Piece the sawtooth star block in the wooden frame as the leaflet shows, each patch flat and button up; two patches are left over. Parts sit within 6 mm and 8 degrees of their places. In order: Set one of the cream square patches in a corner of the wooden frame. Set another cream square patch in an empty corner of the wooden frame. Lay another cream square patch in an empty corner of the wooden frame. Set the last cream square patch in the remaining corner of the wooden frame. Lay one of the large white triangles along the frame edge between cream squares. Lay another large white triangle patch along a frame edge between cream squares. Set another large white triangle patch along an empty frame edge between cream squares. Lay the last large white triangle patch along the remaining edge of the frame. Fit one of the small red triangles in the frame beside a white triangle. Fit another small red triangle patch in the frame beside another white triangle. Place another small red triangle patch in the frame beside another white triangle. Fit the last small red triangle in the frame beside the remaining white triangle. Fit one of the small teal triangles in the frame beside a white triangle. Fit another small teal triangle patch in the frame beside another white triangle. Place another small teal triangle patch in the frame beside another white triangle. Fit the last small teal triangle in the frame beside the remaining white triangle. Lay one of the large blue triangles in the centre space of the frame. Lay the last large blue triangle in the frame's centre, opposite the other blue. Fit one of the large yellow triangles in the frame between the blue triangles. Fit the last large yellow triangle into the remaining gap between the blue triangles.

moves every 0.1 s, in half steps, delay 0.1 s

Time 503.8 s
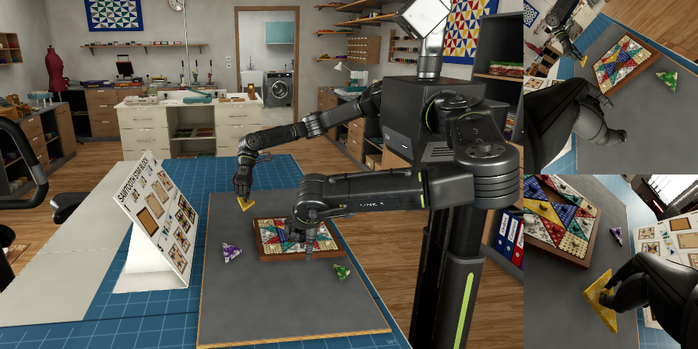C519 R485630552500600501480500402003t513528605i513550606m506537555r492533550l482533545e550580613 L524614439500600500518500402024t512486605i513436605m505463562r492466556l482467550e595555397

R579492409499424498500e472498454
R580496407499422498500e463482450
R580498407497422499500e457468448
R580500407498422501500e452458442
R581502408500424500500e452456435
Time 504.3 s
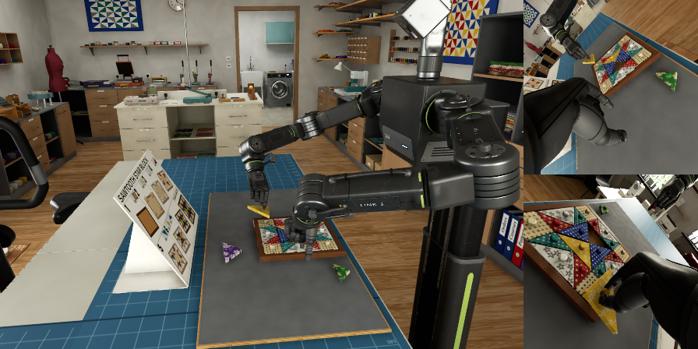C519 R500629533500600500532500405003t513528605i513550606m506537555r492533550l482533545e545578605 L524614439500600500518500402024t512486605i513436605m505463562r492466556l482467550e595554397

R581504408500424500500e450450422
R581506408499424498500e454450411
R580508411499424498500e456448399
R577512415500426500500e463454391
R573516419500430500500e473460388
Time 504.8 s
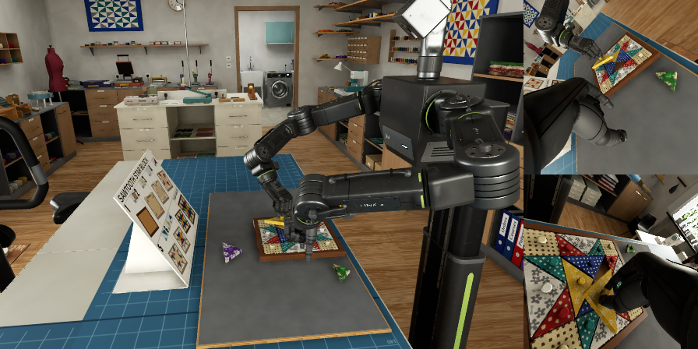C519 R516630514500600500576500435003t513528605i513550606m506537555r492533550l482533545e536570590 L524614439500600500518500402024t512486605i513436605m505463562r492466556l482467550e595554397

R559522436500444500500e485472402
R542524456500460500500e493484427
R524518476500478500500
hold
hold
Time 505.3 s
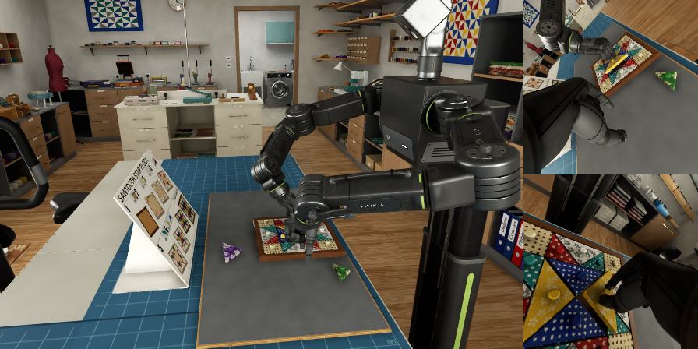C519 R525633503500600500592500462003t513528605i513550606m506537555r492533550l482533545e533565573 L524614439500600500518500402024t512486605i513436605m505463562r492466556l482467550e595554397

hold
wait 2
R502504504
R500508504499500498500
R499512507498500496500
R498516505
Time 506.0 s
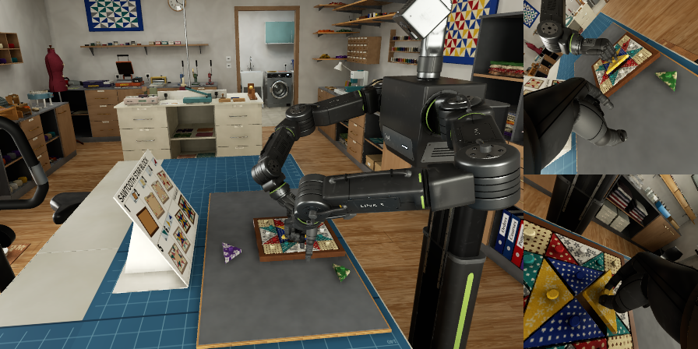C519 R525634503500600500593500462003t513528605i513550606m506537555r492533550l482533545e533565572 L524614439500600500518500402024t512486605i513436605m505463562r492466556l482467550e595555397

R500516504498502496500
R502516504
R502516504
R501516502
R501516502
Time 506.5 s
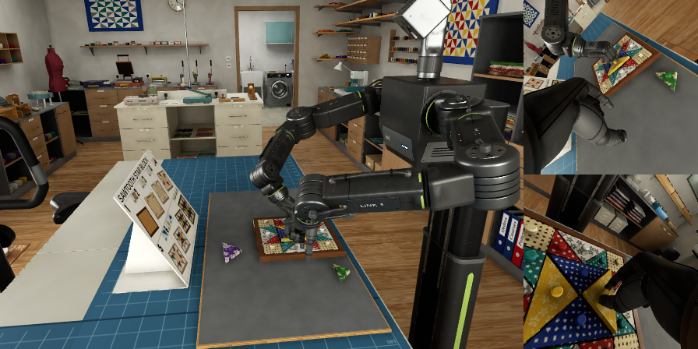C519 R525637504503600499592497462003t513528605i513550606m506537555r492533550l482533545e533568571 L524614439500600500518500402024t512486605i513436605m505463562r492466556l482467550e595555397

R502516499
R502516499
hold
hold
hold
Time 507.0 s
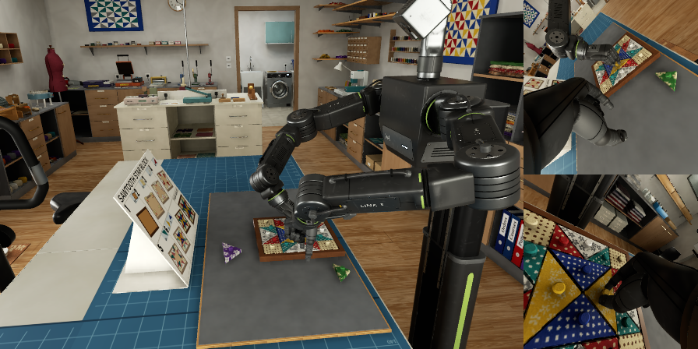C519 R525640503503600499592497462003t513528605i513550606m506537555r492533550l482533545e534570570 L524614439500600500518500402024t512486605i513436605m505463562r492466556l482467550e595555397

hold
Rt501505499i501495499l500501500
Rt500501500i500499500l500501500
R504498503t500499500i500501500l500499500
Rt500498500i500501500l500499500
R501492502t500498500i500502500
R501482502t500497500i499503500
R499472507498502501500t500494499i499507499m500500502r500500502l501500501
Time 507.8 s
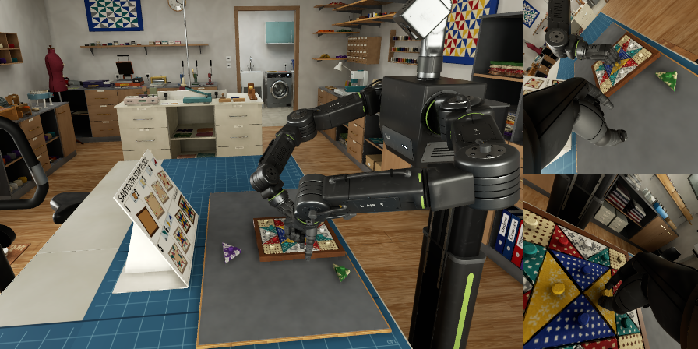C519 R525639503502600499592497462006t512526605i513552606m506537555r492533550l482532545e534570570 L524614439500600500518500402024t512486605i513436605m505463562r492466556l482467550e595555397

R501466520500506500500t500489499i499511499m500498503l500500502
R498468539500514500500t500490500i500510500m500498504l501500502
R495476568500526500500i500507500m500498504r500500502
R493482594500536500500m499501505l500500501
R492482610500544500500r500500502l500500502
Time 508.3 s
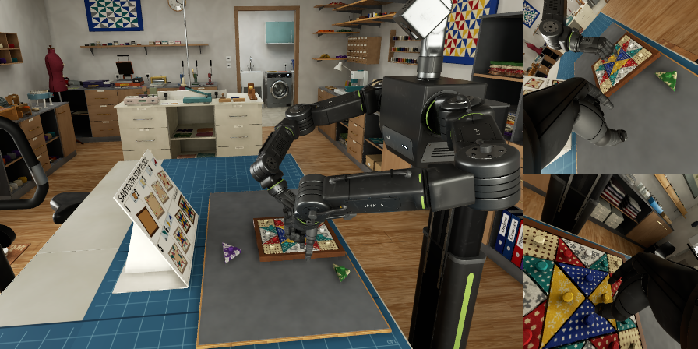C519 R524633510502600499588498453022t512515605i512564606m506535559r492533552l482532547e533566578 L524614439500600500518500402024t512486605i513436605m505463562r492466556l482467550e595555397

R491478617502546499500
R490474620502548499500r500500502
R490472620502548499500l500500501
R490470620502548499500
R490470620502548499500r500501501
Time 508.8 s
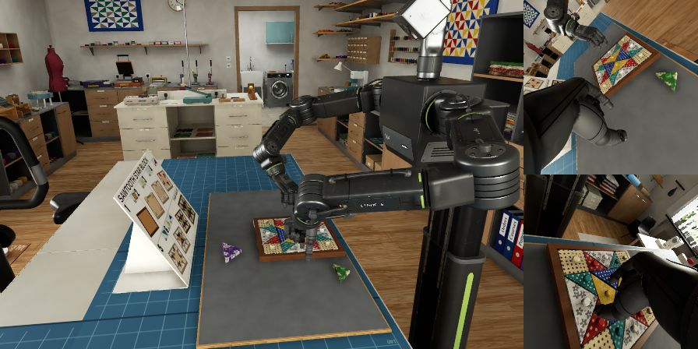C519 R521627535501600499567498425024t512514605i512565605m505536562r492533555l482532549e541561610 L524614439500600500518500402024t512486605i513436605m505463562r492466556l482467550e596555397

R490470620502548499500l500501501
R490470620502548499500
R489470618500548500500
R489470618501548502500
R491470617503548501500
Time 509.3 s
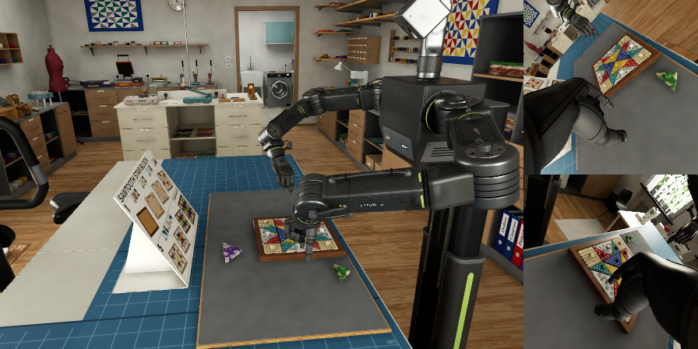C519 R519621557501600499541499409024t512514605i512565605m505536562r492534556l482533550e553558627 L524614439500600500518500402024t512486605i513436605m505463562r492466556l482467550e595555397

R491470617503546501500
R492472615502546499500
R493476603500540500500
R494482580500532500500
R496488554500522500500
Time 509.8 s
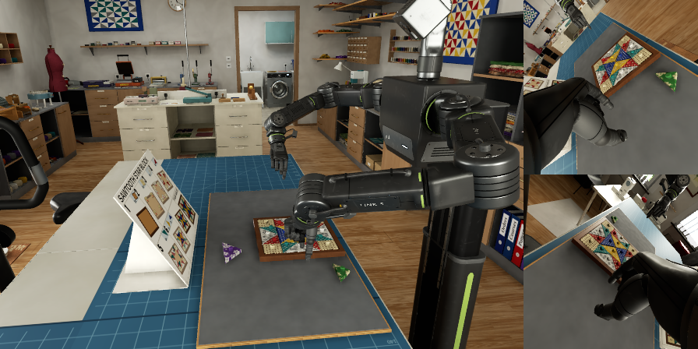C519 R516616579500600500512500401024t512514605i512565605m505536562r492534556l482533550e569553641 L524614439500600500518500402024t512486605i513436605m505463562r492466556l482467550e595555397

hold
hold
hold
hold
hold
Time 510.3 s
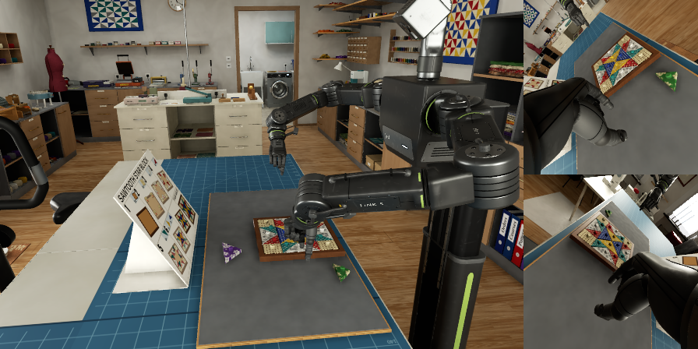C519 R516614584500600500504500400024t512514605i512565605m505536562r492534556l482533550e573552643 L524614439500600500518500402024t512486605i513436605m505463562r492466556l482467550e595555397

hold
hold
hold
hold
hold
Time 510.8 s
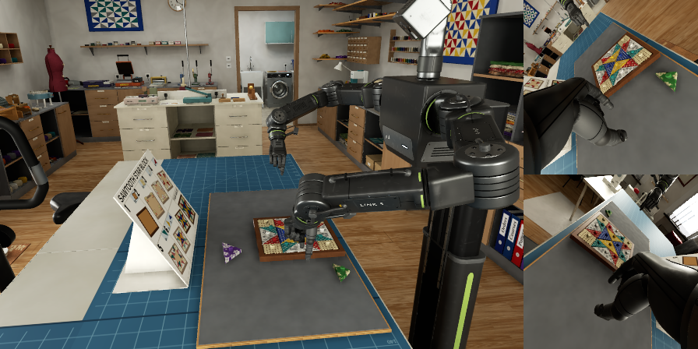C519 R516614584500600500504500400024t512514605i512565605m505536562r492534556l482533550e573552643 L524614439500600500518500402024t512486605i513436605m505463562r492466556l482467550e595555397

done
